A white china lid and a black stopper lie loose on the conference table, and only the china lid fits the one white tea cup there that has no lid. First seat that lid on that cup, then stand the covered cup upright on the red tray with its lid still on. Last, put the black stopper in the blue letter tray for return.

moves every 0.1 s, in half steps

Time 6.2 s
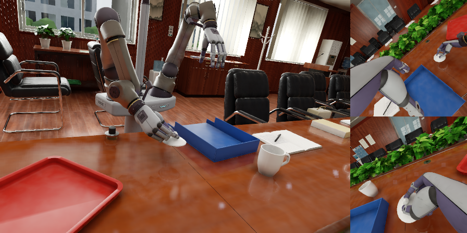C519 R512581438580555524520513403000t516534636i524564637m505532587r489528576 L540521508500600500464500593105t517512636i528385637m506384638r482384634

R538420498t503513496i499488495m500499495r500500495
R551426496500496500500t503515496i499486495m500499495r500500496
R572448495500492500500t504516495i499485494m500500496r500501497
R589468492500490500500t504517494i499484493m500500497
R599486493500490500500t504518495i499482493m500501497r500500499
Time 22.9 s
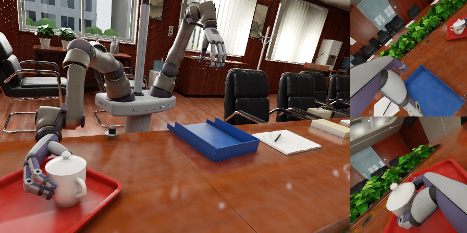C519 R447590369584537459456500410072t517506637i526594638m506594638r485591633 L540521508500600500464500593105t517512636i528385637m506384638r482384634

hold
R497500500t502516500i499491500m500496500r500498500
Rt500501500i500499500m500499500r500499500
Rt500499500i500501500m500501500r500501500
R499500501t500499500i500501500m500502500r500502500
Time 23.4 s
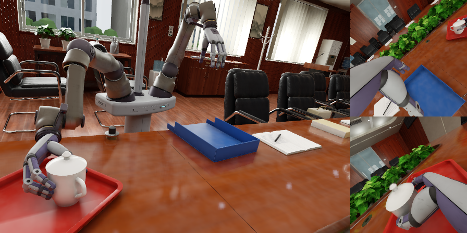C519 R446590369584537459456500410076t517503637i527596638m506595638r485592634 L540521508500600500464500593105t517512636i528385637m505384638r482384634

R497500503t500499500i500502500m500503500r500503500
R494498503t500499500i500503500m500503500r500503500
R485494507t500493500i501508500m500509500r499511500
R470488513t500487499i501511500m500513500r499517500
R447476523t500486499i501514500m500516500r498518500
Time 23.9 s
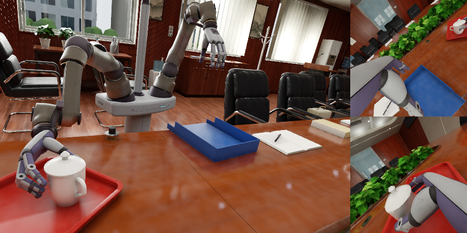C519 R442588372583537459456500410098t516492636i528607638m506607638r483607634 L540521508500600500464500593105t517512636i528385637m505384638r482384634

R431468536500498503500t500492499
R434462548496492510500i501506499r499506500
R454466553493482516500
R477472553490476519500t500501500
R494478552490472521500
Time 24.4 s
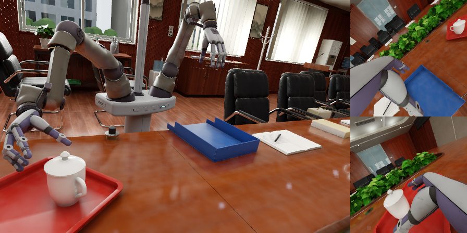C519 R429579385583545467468490406106t516488636i528615637m505615638r482616634 L540521508500600500464500593105t517512636i528385637m506384638r482384634

R506482554490468521500
R509486554490468519500
R514490555490468519500
R515490556489468520500
R518492559492466520500
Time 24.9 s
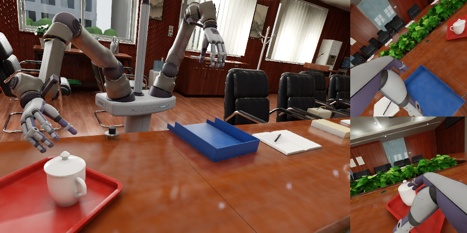C519 R432576401580558486500477403106t516488635i528615637m506615638r482616634 L540521508500600500464500593105t517512636i528385637m505384638r482384634

R516494558492468520500
R516496558490468519500
R519498558492466517500
R518500553492466517500
R518500553492466520500
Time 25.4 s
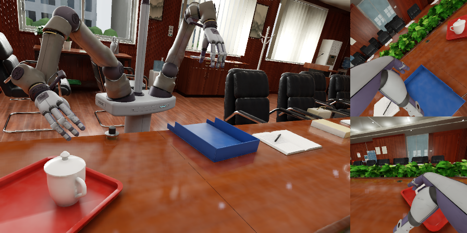C519 R436576417570571504533472410106t516488635i528615637m506615638r482616634 L540521508500600500464500593105t517512636i528385637m505384638r482384634

R516500549492468520500
R519500546490468519500
R520502548492468517500
R523500551493468518500
R523498553493468518500
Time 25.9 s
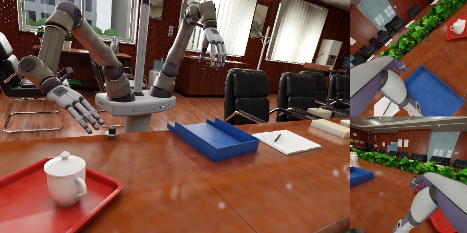C519 R441577431553583516563474426106t516488635i528615637m506615638r482616634 L540521508500600500464500593105t517512636i528385637m506384638r482384634

R525498555493466518500
R525496558492466517500
R525496558492468517500
R523494559490468519500
R521496559490468519500
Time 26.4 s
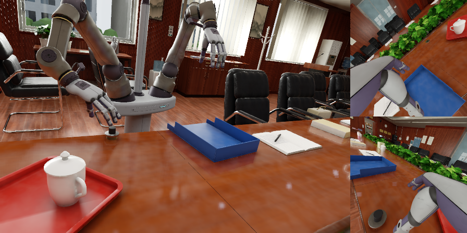C519 R447576447532592521586482452106t516488635i528615637m506615638r482616634 L540521508500600500464500593105t517512636i528385637m506384638r482384634

R518498559492468517500
R515504559492466517500
R512510554492468514500
R508516547493472513500
R506524537494480509500
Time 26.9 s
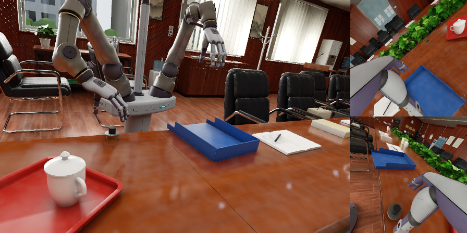C519 R449578461512597520597492479106t516488635i528615637m506615638r482616634 L540521508500600500464500593105t517512636i528385637m505384638r482384634

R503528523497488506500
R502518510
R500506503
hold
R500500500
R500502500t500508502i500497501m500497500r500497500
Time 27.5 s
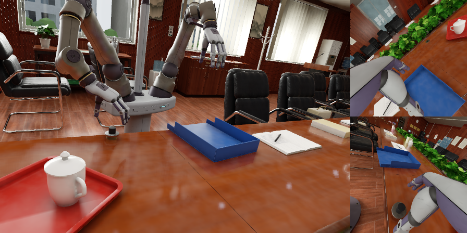C519 R449582464510598520598494482106t516488635i528615637m505615638r482616634 L540521508500600500464500593105t517512636i528385637m505384638r482384634

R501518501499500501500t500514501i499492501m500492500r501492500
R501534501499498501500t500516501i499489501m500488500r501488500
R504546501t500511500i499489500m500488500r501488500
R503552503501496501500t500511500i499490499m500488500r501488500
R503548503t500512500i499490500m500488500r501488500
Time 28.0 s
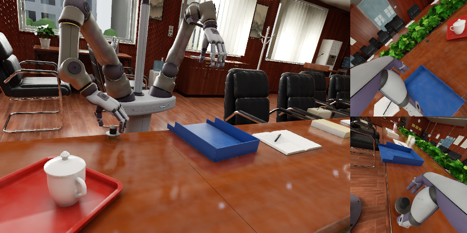C519 R450592464508598520599495485073t516509637i527598638m505598638r484598634 L540521508500600500464500593105t517512636i528385637m506384638r482384634

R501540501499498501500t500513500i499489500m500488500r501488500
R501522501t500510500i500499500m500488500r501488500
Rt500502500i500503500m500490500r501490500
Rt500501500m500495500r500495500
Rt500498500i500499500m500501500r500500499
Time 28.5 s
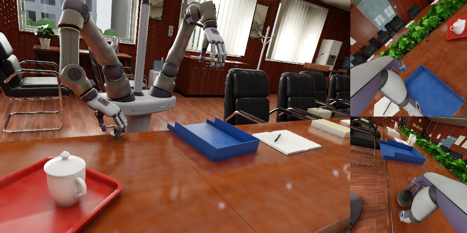C519 R450596464508598519599495485055t516519637i527596638m506584638r485584634 L540521508500600500464500593105t517512636i528385637m506384638r482384634

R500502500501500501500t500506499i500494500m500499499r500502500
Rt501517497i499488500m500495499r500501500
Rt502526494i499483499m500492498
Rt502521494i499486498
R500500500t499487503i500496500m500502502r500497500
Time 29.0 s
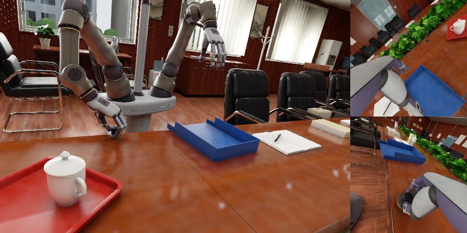C519 R450597464507598520599496485022t518541632i525581637m505578636r485585634 L540521508500600500464500593105t517512636i528385637m505384638r482384634

Rt498478505m500504502
R503496500t499479504m500504502
R510484501499496499500t500492501m500503501
R516480504497494500500t500499500
R516498504499494501500t500502500m500500499
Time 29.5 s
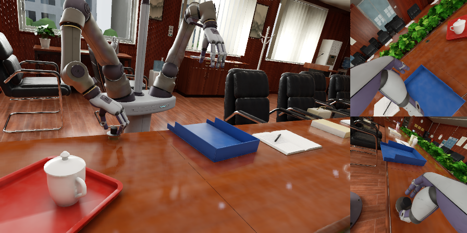C519 R453594465507598519599495488046t517520637i525581638m505583638r485582634 L540521508500600500464500593105t517512636i528385637m506384638r482384634

R510518504m500499500
hold
hold
hold
R493500499
R490500499497500500500
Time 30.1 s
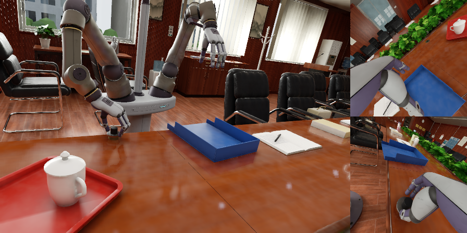C519 R453596465507598519599496489044t517521637i525581638m505582638r485582634 L540521508500600500464500593105t517512636i528385637m505384638r482384634

R493500499
hold
hold
R500500500
Rt500504500i500496500m500496500r500497500
Rt500506500i499494500m500494500r500495500
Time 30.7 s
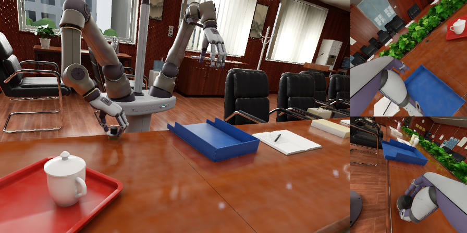C519 R452596465507598518599496489040t517523637i525579638m505579638r486581634 L540521508500600500464500593105t517512636i528385637m505384638r482384634

Rt500506500i499494500m500494500r500495500
Rt500505500i499494500m500494500r500495500
Rt500501500i499494500m500494500r500495500
Ri499494500m500494500r500495500
Ri499494500m500494500r500495500
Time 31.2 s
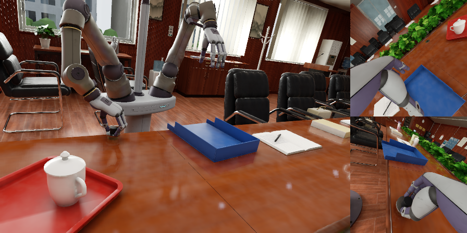C519 R452596465507598518599495489026t517527637i524569638m506570638r486572634 L540521508500600500464500593105t517512636i528385637m505384638r482384634

Ri499494500m500494500r500495500
Ri499494500m500494500r500495500
Ri500499500m500494500r500495500
Rt500508498i500497498m500499499r501492500
Rt501517496i499493497m500499498r501493500
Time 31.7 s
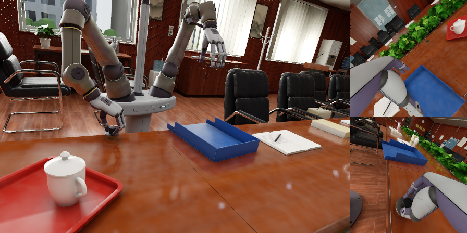C519 R452596465507598518599495489022t517527637i524565638m506565638r487563634 L540521508500600500464500593105t517512636i528385637m505384638r482384634

Rt502523494i499489496m500497497
Rt502522494i499488496m500494497
R500498500i499487495m500493497r500499500
R500482500500502500500
R500462500500508500500
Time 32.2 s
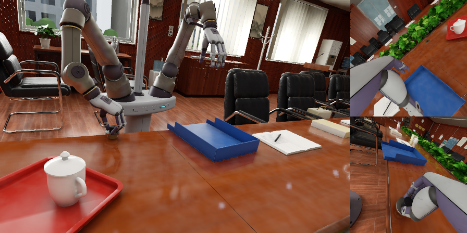C519 R452593465507598518599496487020t516529637i524565638m505566638r487559634 L540521508500600500464500593105t517512636i528385637m506384638r482384634

R501438501500514500500
R507422504500516500500
R530422509
R557438516500500500500
R581462523500490500500
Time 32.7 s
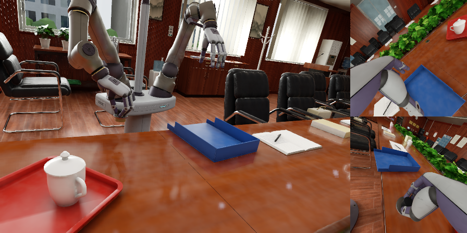C519 R461575467508598517598496480020t516529637i524565638m505566638r487559634 L540521508500600500464500593105t517512636i528385637m505384638r482384634

R595486528501484499500
R602500530501482499500
R605500530500484500500
R605500530500486500500
R602500530500488497500
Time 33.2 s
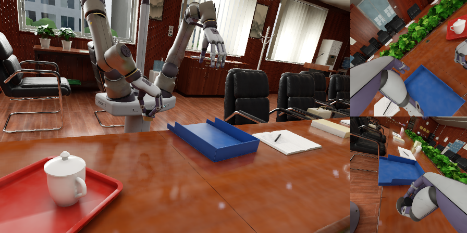C519 R488575476504598519600497495020t516530637i524565638m506566638r487559634 L540521508500600500464500593105t517512636i528385637m506384638r482384634

R602500530500492497500
R602500530501496499500
R605500530
R602500530499500499500
R602500530499502499500
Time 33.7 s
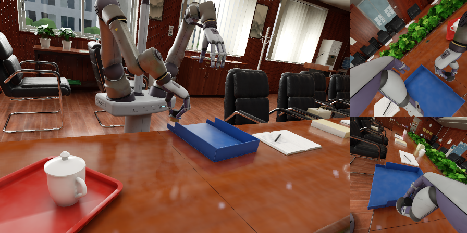C519 R516575484504598519600496499020t516530637i524565638m505566638r487559634 L540521508500600500464500593105t517512636i528385637m505384638r482384634

R605500530500506497500
R599502527500510497500
R597506527499512499500
R577524522499502499500
R553544515500492500500
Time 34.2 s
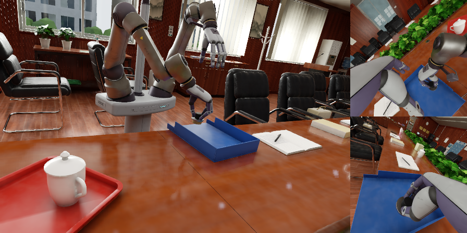C519 R540579491505598519600496495020t516530637i524565638m505566638r487559634 L540521508500600500464500593105t517512636i528385637m506384638r482384634

R527552504501486499500
R511550500500482497500
R503552497499482499500
R501550499500484500500
R499538499500488500500
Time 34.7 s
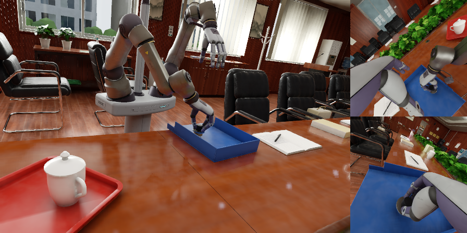C519 R543593492502598520599496510020t516530637i524565638m505566638r487559634 L540521508500600500464500593105t517512636i528385637m505384638r482384634

R499526499500492500500
R500512500
hold
hold
Rt501510498i499493498m500496499
Rt501500500i500501500m500501500
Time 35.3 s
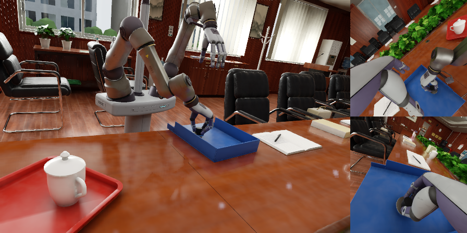C519 R543595492502598519599496512020t516529637i524566638m506566638r487559634 L540521508500600500464500593105t517512636i528385637m506384638r482384634

R500498500t500499500r500501500
R500496500t500499500i500501500m500502500r500502500
R500484497499500499500t500498500i500502500m500502500r500503500
R500470497500500497500t500498500i500503500m500503500r500504500
R500448497499500496500t500493500i501511500m500510500r499509500
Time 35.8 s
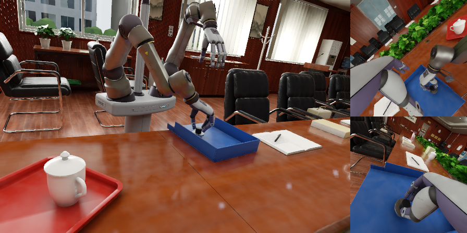C519 R543590491503598519599494512028t516526637i524570638m506570638r487564634 L540521508500600500464500593105t517512636i528385637m506384638r482384634

R497430497500500494500t500489500i501515500m500515500r498522500
R486418503500502494500t500489500i501515500m500515500
R476416510501500496500t500495500r499514500
R468422519501500496500t500499500r499506500
R466436520t500501500
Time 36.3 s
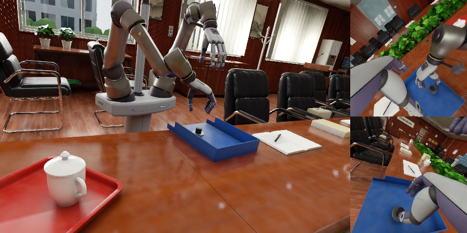C519 R537569494508598519599490511055t516515637i526586638m506587638r485586634 L540521508500600500464500593105t517512636i528385637m506384638r482384634

R473452516501500499500
R482468510
R492484506
R499496501500498500500
hold
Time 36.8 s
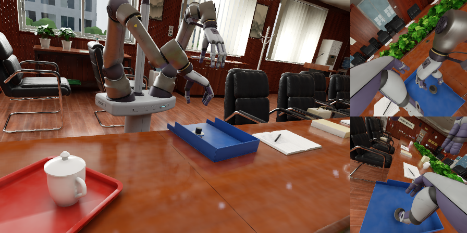C519 R534563496509598519599489512054t516516637i526587638m506587638r485587634 L540521508500600500464500593105t517512636i528385637m505384638r482384634

hold
hold
R500500500
hold
hold
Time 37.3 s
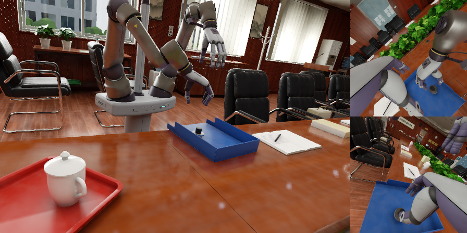C519 R534563496509598519599489512054t516516637i526587638m506587638r485587634 L540521508500600500464500593105t517512636i528385637m505384638r482384634

hold
hold
hold
hold
hold
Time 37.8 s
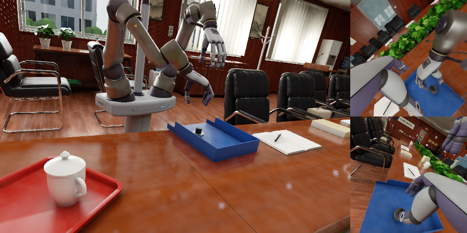C519 R534563496509598519599489512054t516516637i526587638m505587638r485587634 L540521508500600500464500593105t517512636i528385637m505384638r482384634

done
